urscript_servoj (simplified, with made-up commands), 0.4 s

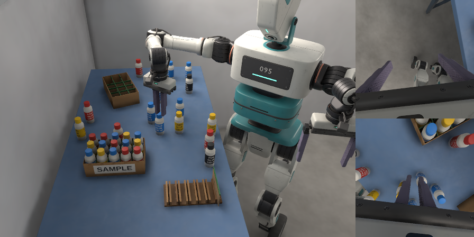R joints 98 73 -85 117 -82 101 41, 380 -343 155, -1 -1 -100, 5 -100 1, 20. L joints 143 64 -126 120 115 -92 74, 360 300 213, 0 0 -100, 42 -91 0, 128. Torso joints 366. Base. Camera 1226 332 919, -66 -46 -60, -57 82 0
right: servoj([1.7073, 1.2814, -1.4799, 2.0392, -1.4344, 1.7592, 0.7218])
right: rq_move(215)
left: servoj([2.4953, 1.1231, -2.1910, 2.0867, 2.0025, -1.6041, 1.2881])
left: rq_move(0)
set_torso([0.366])
set_base([0.000, 0.000, 0.0000])

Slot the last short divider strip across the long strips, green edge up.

right: servoj([1.7206, 0.9801, -1.5080, 1.9645, -1.4212, 1.7080, 0.7787])
left: servoj([2.5004, 1.1223, -2.1874, 2.0826, 2.0085, -1.6102, 1.2863])
set_torso([0.364])
set_base([0.000, 0.000, -0.0004])
